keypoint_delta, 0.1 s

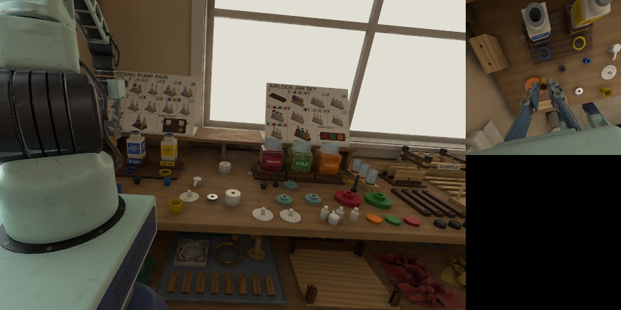R -408 239 781, 1 100 -1, 100 -1 2, 21. Base. Camera 1289, 3 35 94, 100 -8 0

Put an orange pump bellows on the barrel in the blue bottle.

R508481554519500504479500503 B500500500
